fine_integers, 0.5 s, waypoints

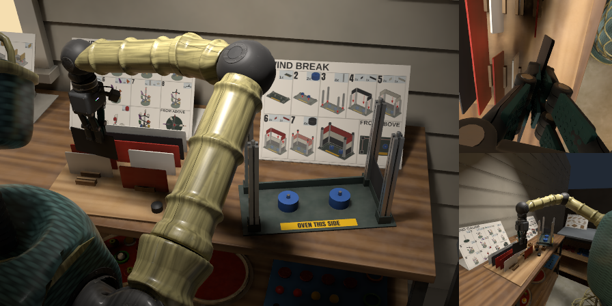R 581 278 195, 0 0 -100, -100 -7 0, 2. Base. Camera -322 -611 1040, 70 38 -61, 45 -89 -3
58121,27808,19500,-22950,21374,-12,230,0,0,0

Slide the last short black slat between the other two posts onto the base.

61589,10658,27408,-17444,26187,55,1,6,0,0
